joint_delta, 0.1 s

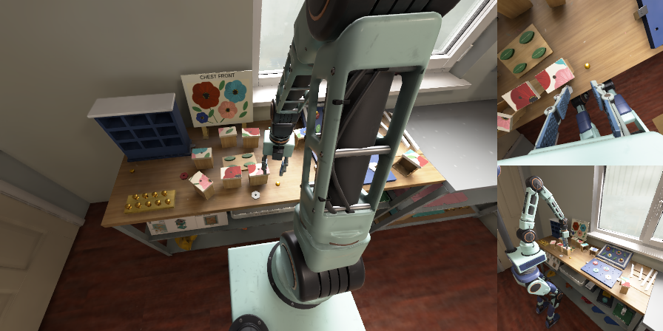R joints -3 18 -7 132 3 30 8, 379 -25 153, 1 -1 -100, -26 -97 1, 51. Torso joints 373. Base. Head -8 54. Camera -8 126 740, 58 -8 -81, -14 -99 0

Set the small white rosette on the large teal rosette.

R444484522527496493544500 B500500500
